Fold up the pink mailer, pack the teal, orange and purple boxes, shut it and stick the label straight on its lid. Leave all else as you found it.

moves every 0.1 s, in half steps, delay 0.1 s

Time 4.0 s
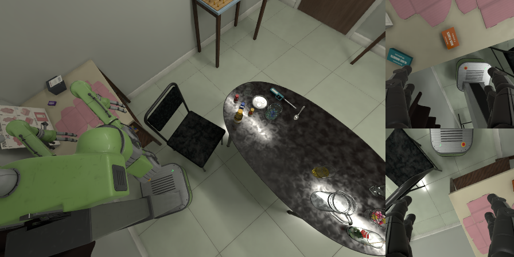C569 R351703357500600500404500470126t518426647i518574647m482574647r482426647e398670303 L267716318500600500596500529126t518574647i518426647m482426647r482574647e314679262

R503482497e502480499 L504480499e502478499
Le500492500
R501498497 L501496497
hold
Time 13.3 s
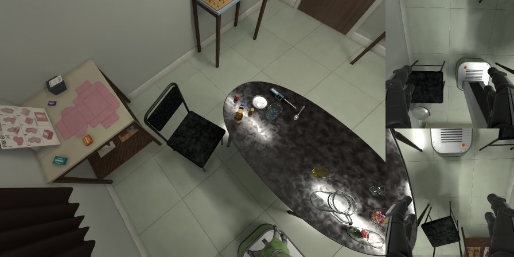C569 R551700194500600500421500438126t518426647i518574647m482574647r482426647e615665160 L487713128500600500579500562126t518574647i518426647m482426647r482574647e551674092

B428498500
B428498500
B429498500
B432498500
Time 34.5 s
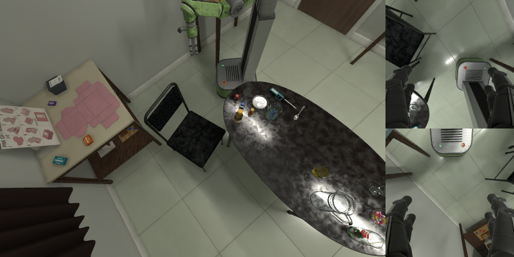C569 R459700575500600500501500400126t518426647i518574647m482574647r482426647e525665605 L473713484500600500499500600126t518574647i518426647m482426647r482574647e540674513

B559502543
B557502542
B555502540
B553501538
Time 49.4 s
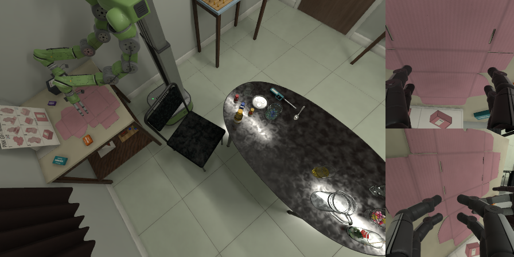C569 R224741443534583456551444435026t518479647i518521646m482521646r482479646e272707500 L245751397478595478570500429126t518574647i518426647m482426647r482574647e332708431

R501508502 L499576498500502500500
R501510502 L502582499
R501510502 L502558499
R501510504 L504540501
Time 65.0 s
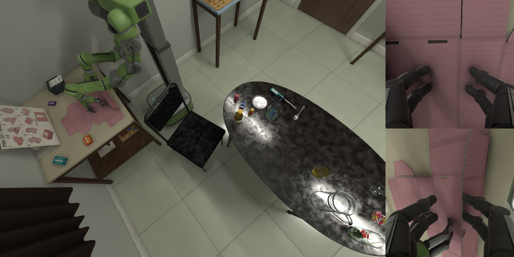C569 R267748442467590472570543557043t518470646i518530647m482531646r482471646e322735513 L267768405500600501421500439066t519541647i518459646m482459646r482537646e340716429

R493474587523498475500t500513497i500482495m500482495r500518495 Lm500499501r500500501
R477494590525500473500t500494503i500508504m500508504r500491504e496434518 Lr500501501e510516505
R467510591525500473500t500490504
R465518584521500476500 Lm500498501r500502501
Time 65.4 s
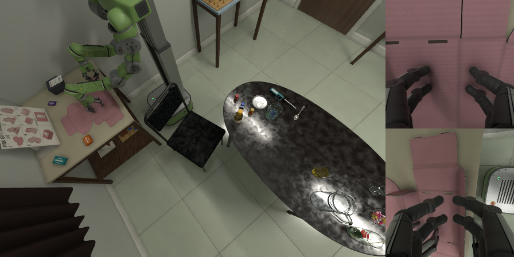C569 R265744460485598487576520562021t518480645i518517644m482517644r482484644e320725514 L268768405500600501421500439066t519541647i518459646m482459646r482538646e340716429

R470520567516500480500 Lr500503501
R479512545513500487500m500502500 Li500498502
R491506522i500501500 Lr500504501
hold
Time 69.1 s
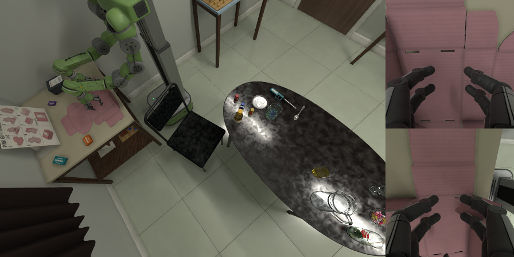C569 R253753446507600506575491565036t518474647i518526647m482527647r482474647e303704498 L274758404500600500421500439049t519532647i518466647m482465647r482538647e346716429

R511482488497530505500t500487500i500513500m500513500r500487500 L599472494i500504500m500504500r500495500
R518502479500536500500t500484500i500517500m500517500r500483500 L601480498500498500500t500499500i500501500m500501500
R520504477500538500500t500486500i500516500m500515500r500484500 L602484502500496500500t500495498i500507498m500509498r500494498
R520504477500540500500 L604486508t500499500i500502500m500501500r500498500
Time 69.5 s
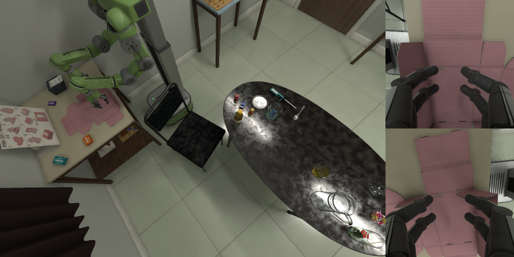C569 R252744446500600500586500552060t518461647i518537647m482538647r482463647e304701499 L296750402498600499422498437038t519526647i518472647m482473647r482528647e362716433

R520502478500538500500i500505500 L601490513499496498500t500496499i500505499m500505499r500495499
R520502478500538500500r500498500 L589492513t500502501i500499501m500497501r500501501
R518506479500538500500 L568496509497498499500
R515508476498538501500 L538498506
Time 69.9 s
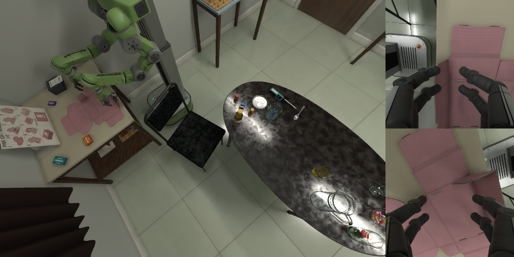C569 R256745441500600500597500526078t518453647i518547647m482547646r482453647e306699497 L316748404497600498424497435031t519523646i518476646m482477646r482524646e379715440

R511510477498538501500
R509512478496538501500 L503500501502500499500
R506516479496538501500
R504518480496538501500
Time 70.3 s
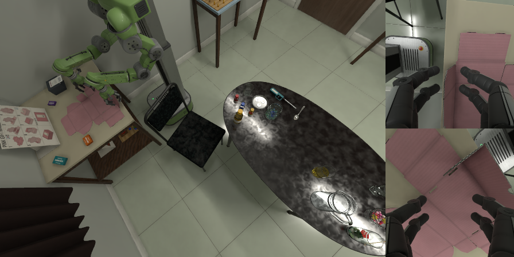C569 R258747436499600499600501498078t518453647i518547647m482547646r482452647e306699495 L320748404497600498424496435035t519526647i518475647m482474647r482526647e383715442

R504518480494538502500
R501520478494538502500
R499522479494536502500
R497524478495536504500
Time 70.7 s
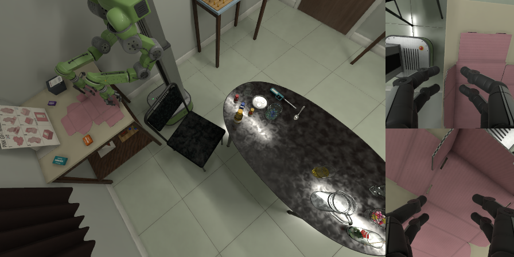C569 R258751431498600496596501471078t518453647i518547647m482547646r482452647e306700494 L320748404497600498424497435035t519526647i518475647m482474647r482526647e383715442

R497524480495538504500
R499524479492538503500
R499526479492538503500
R499530479494538502500
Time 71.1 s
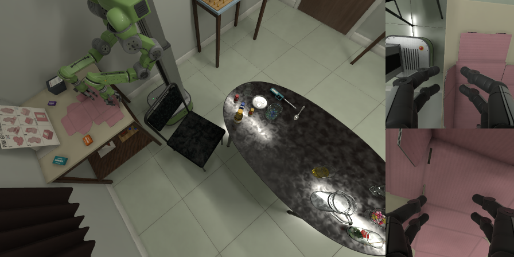C569 R258756426495600494584501446078t518453647i518547647m482547646r482452647e306701492 L320748404497600498424497435035t519526647i518475647m482474647r482526647e383715442

R497536480495536504500
R499544484497526503500
R501548491496516501500
R501542497498508501500
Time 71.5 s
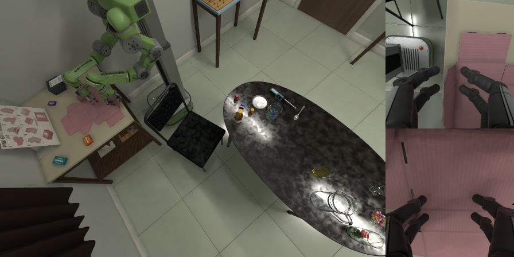C569 R257764422491599493568501427078t518453647i518547647m482547646r482452647e306704490 L320748404497600498424497435035t519526647i518475647m482474647r482526647e383715442

R500532500
R501526504
hold
Ri500501501
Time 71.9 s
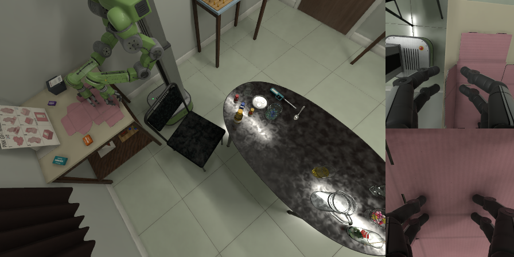C569 R257768420491599491566499425079t518452646i518547646m482547646r482452647e306705489 L321747405497600498424496435035t519526647i518475647m482474647r482526647e383715442

hold
hold
Ri500501502
L496500499
Ri500502502 L493502498
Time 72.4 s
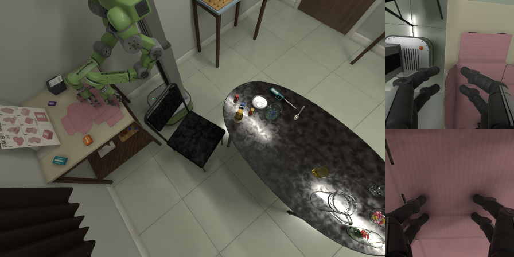C569 R257768420491599492566499425079t519452646i518547646m482547646r482452647e305705489 L321747405497600498424496435035t519526647i518475647m482474647r482526647e383715442

hold
Rt500501501i500502502
hold
hold
Ri500502502 L503528501492500509500
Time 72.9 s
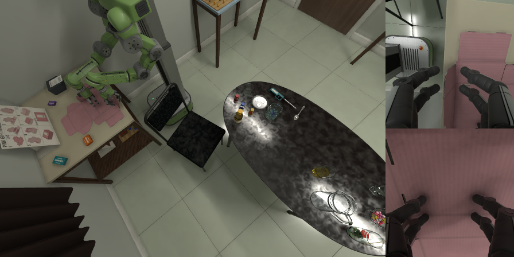C569 R257768420492599492566499425079t519452646i518547646m482547646r482452647e305705489 L320748405497600498424497435035t519526647i518475647m482474647r482526647e382716441

Re506510504 L503556501486500515500e539562523
L488576489489500512500
Ri500503502 L469580470
L452556457
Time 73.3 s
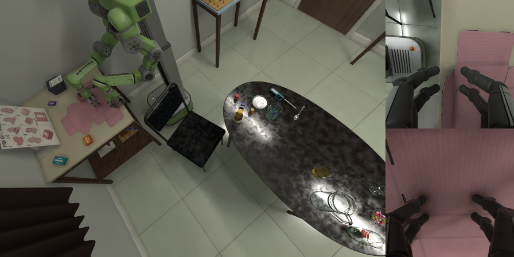C569 R257768421492599491566499425078t518453647i518547647m482547646r482452647e305705489 L319760403490599492425487435035t519526647i518475647m482474647r482526647e387725444

L442528454
Rt499500501 L439508461501500497500
L441502473504500494500
L441502486508500491500m500503499
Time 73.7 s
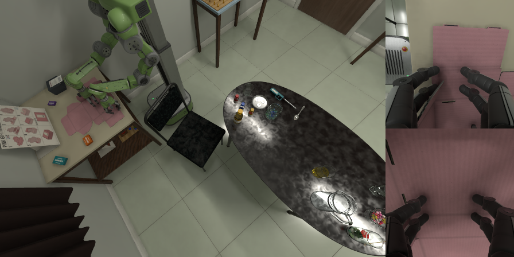C569 R257767421492599491566499425078t518453647i518547647m482547646r482452647e305705489 L308765395491599493425489435035t519526647i518475647m482472647r482526647e377728438

L438504498511500488500
Ri500504501 L437506513517500482500
L439508527521500476500m500503499
Rt500500499 L450504540523500473500
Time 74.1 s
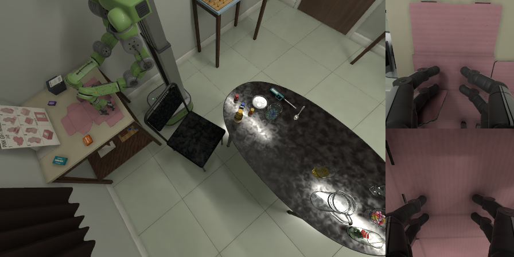C569 R257767421492599492565499424078t518453647i518547647m482547646r482452647e305705489 L296766396503600503424504435035t519526647i518475647m482474646r482526647e362722431

L464504550523498473500m500502500
Ri500504501 L480502555520498477500
Re506514504 L493504555515500482500e472458503
L506506551509500491500
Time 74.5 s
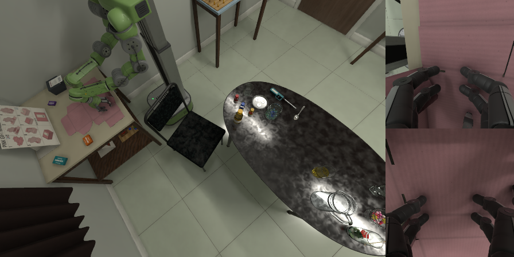C569 R257768421492599491566499425079t519453646i518548646m482547646r482452647e305705489 L290767407521596517427527437034t519525646i518475647m482476646r482526647e348711427

Rt500499501 L516506543505500496500m500499501
Ri500504502 L518506528m500498501
L513508515m500497501
R501526504 L506508506t500502501
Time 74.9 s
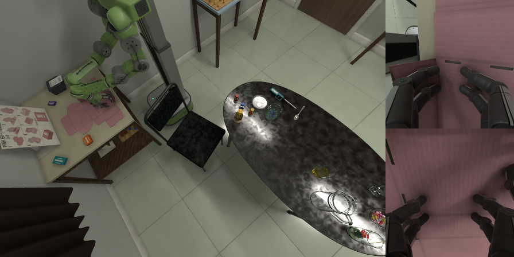C569 R257768421492599491566499425078t519453646i518547647m482547646r482452647e305705489 L292766414523595520428530438034t519525646i518475647m482477647r482526646e349708430

Rt499499501 L504504499500500500500m500496501
Re506514504 L494488477493500511500m500496500e515498501
L488466451482500521500
Ri500504501 L494438437480500523500
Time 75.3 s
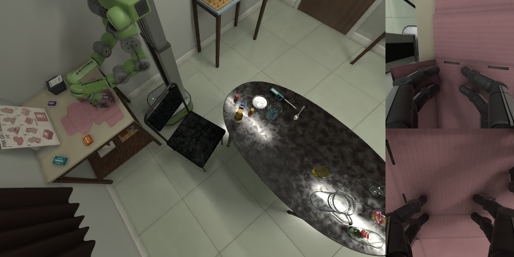C569 R257767421492599492566499425078t518453647i518548647m482547646r482452647e305705489 L291764412518597516426524437036t519527647i518475647m482474647r482526647e350708430

L504422437482500521500t500499499
L512414447483500518500m500501500
L516420467484500516500
Rt499498500 L518450517491500509500
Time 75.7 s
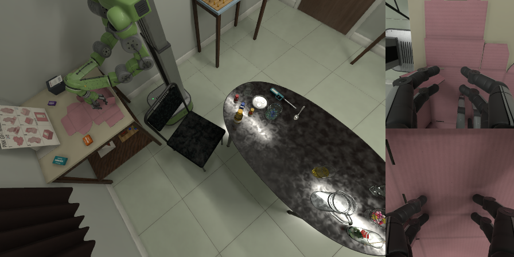C569 R257767421492599492566499425078t518453647i518548647m482547646r482452647e305705489 L292748400503600503424504435035t519526646i518475647m482473647r482526647e356706430

L519486563
L519506589
Rt500498500i500505500 L520510592
L520516592
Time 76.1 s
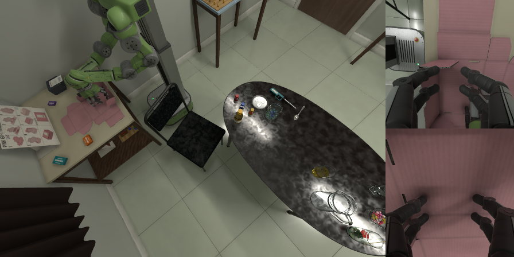C569 R257768421492599492566499424078t518453647i518548647m482547646r482452647e305705489 L296744412499600499424499435035t519526646i518475647m482474647r482526647e364705436

Rt500497500 L520526584
Ri500504501 L513554559
L504574524
L474556485
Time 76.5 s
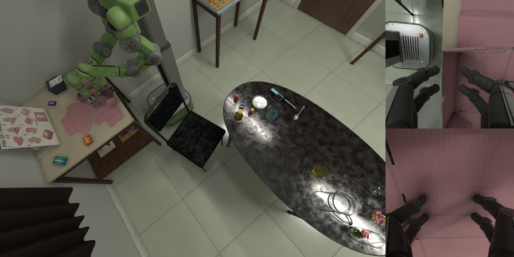C569 R257768421492599492566499425079t518453646i518548646m482547646r482452647e305705489 L300752427500600499424499435035t519526646i518475647m482474647r482526647e372708442

L448522458
L456502464
L482492485m500501500
Re506514504 L500456500e496488499
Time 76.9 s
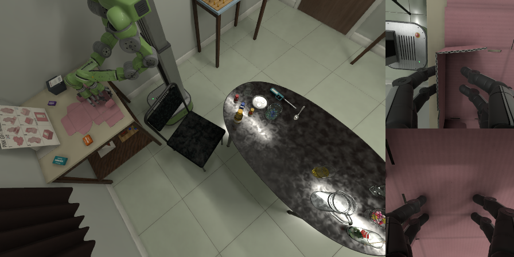C569 R257768421492599492566499425079t519453646i518548646m482547646r482452647e305705489 L293756421501600500424501435036t519526646i518473647m482473647r482526647e365711440

Ri500504502 L506422498503496501500t500498500m500501500r500497500
Rt499497501 L503436476508480499500t500496500r500495500
L500474449516464499500r500496500
L497498434520454497500t500493498i500513497m500513497r500489497
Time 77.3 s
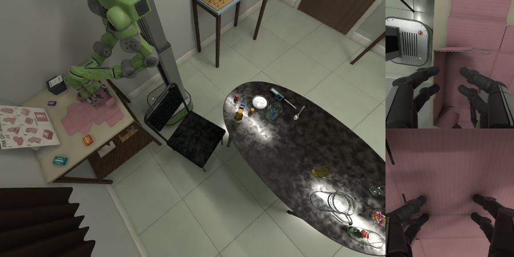C569 R257768421492599492566499425079t518453647i518548646m482547646r482452647e305705489 L294745419500600504431503428033t519523646i518474647m482474647r482523647e364705439

L496502432520452497500t500499500i500503500m500503500r500499500
L496502432520452497500t500496499i500507498m500507498r500494498
L499502433521452499500t500502501i500498501m500498501r500504501
Rt500496500 L497500434521452499500r500503501
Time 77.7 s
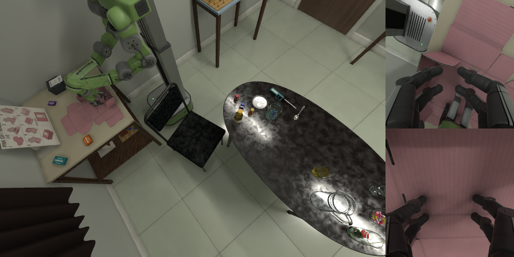C569 R257768421492599492566499425079t518453647i518547647m482547646r482452647e305705489 L293745405498598519459516410022t519519645i518481645m482481646r482517645e361701431

L497500434521452499500
Ri500505501 L497502434520452497500
L499504433518452498500
L496504436518452498500
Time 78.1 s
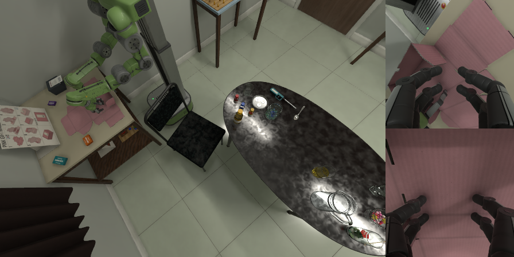C569 R257768420492599492566499425079t519452647i518547647m482547646r482452647e305705489 L293745392490594532492531405026t519521646i518479646m482479646r482521646e358697421

L490508438519450500500
L483512442521450499500
Ri500506501 L476518447521452499500
L470522449518452498500
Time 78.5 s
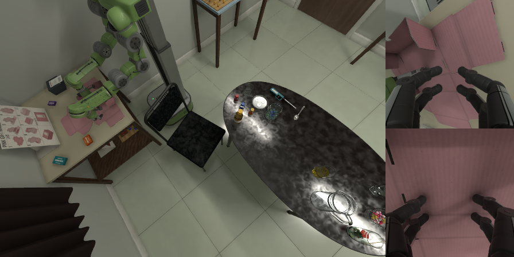C569 R257768420492599492566499425079t519452647i518547647m482547646r482452647e305705489 L290747379478589540525545414026t519521646i518479646m482479646r482521646e357694411

L467528452518452498500
L468542460516458499500
Rt499497500 L472552472513466500500
L481552487506480500500e497528491
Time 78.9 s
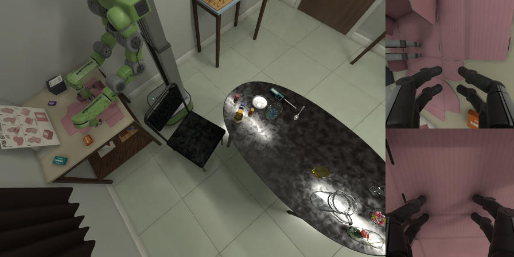C569 R257768420492599492566499425079t519452647i518547646m482547646r482452647e305705489 L284753370466584543550555433026t519521646i518479646m482479646r482521646e354694403

Ri500507501e506508506 L491544499e500528500
L495526504
hold
hold
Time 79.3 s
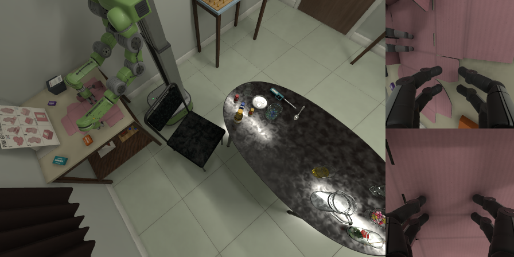C569 R257768420492599492566499425079t518452646i518547646m482547646r482452647e305705489 L282760369464583543554556437026t519521646i518479646m482479646r482521646e353699401

hold
Rt500497501 L495520504
L492538509
L492536509
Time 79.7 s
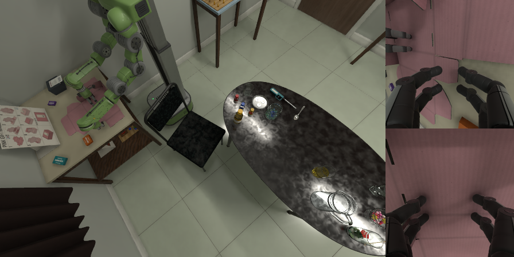C569 R257768421492599492566499425079t518452647i518547646m482547646r482452647e305705489 L282763370464583543554556437026t519521646i518479646m482479646r482521646e353699401

L492520507500498500500
L487508513
L485504518
Ri500507502 L490504514t500501501
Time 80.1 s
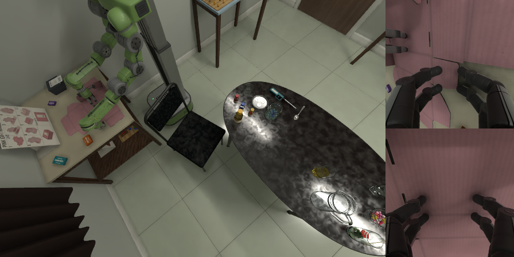C569 R257768420492599492566499425079t518452647i518547646m482547646r482452647e305705489 L280767371463583542554556438025t519520646i518479646m482479646r482521646e352702402

L494502506
L496496506
Ri500508501 L494488506
Rt500498500 L494478506
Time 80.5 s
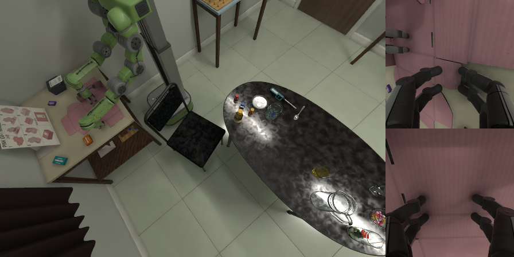C569 R257767420492599492566499425079t518452647i518547647m482547646r482452647e305705489 L279766373463583542555556438026t519521647i518479646m482479646r482524647e352702403

Ri500509501 L492470507r500496499
L489468510r500494499
L486466515r500493499
Rt499498500 L483468518
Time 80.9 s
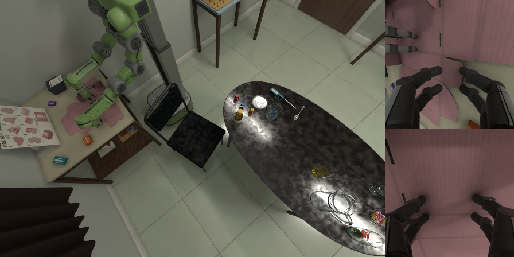C569 R257767420492599492566499425079t519452647i518547647m482547646r482452647e305705489 L279761373464583542555555437027t519523647i518479646m482479646r482526647e352700404

L485474518t500498499r500491498
Ri500509500 L501494497r500490498
L521518474t500502499i500496500m500497500r500494498
Rt500498500i500509500 L528536465t500503500r500500499
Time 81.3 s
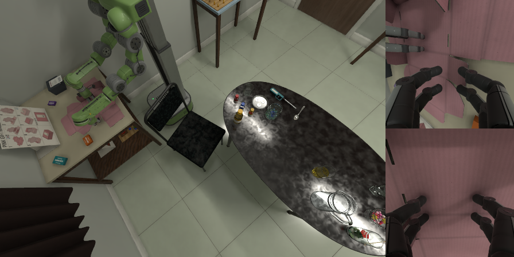C569 R257768421492599491566499425079t518453647i518548647m482547646r482452647e305705489 L278756374464583542555556437026t519521646i518479646m482479646r482519646e352698405

L524544471i500497500m500497500r500506501
L513530483
Ri500508501 L504512494
Rt500497500i500508501 Lr500502500
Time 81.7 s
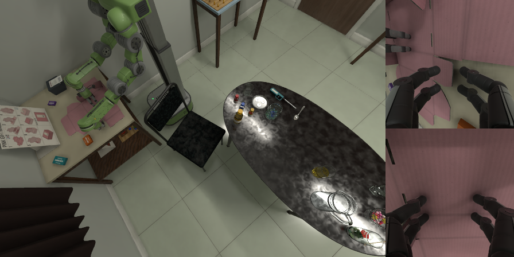C569 R257768421492599492566499425079t518453646i518548646m482547646r482452647e305705489 L282763369463583543554556438032t519524646i518476646m482476647r482523646e353700401

hold
L494500502t500503500i500497500m500497500r500504500
L482510516497500499500t500504500
L469518534i500497500m500497500
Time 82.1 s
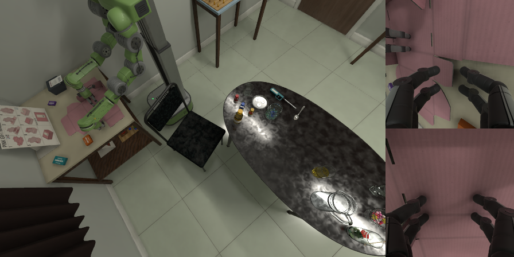C569 R257768421492599492566499425079t519453646i518548646m482547646r482452647e305705489 L282763370463583542555556438035t519525646i518474646m482474647r482525646e353700401

Ri500508501 L468516538
L472506530t500497500i500502500m500502500r500498500
Rt499497501 L484496516t500493498i500511497m500511497r500489497
L494490506t500482494i500526491m500526491r500475491
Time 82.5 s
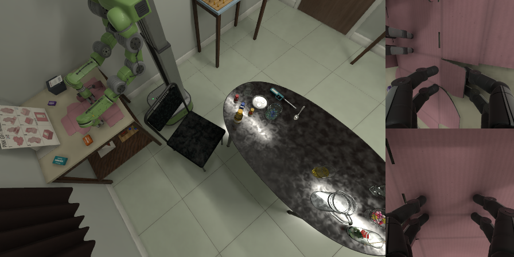C569 R257768421492599492566499425079t519453646i518548646m482547646r482452647e305705489 L276765377464584542555555437037t519526646i518473646m482473647r482526646e351702405

L496476506t500475489i500535483m500535483r500465483
Ri500507501 L489464512503500501500t500505502i500493503m500493503r500507503
L480458522506502504500i500480508m500480508r500519507
Rt500497501 L473458526508500506500t500517506i500476508m500477508r500522507
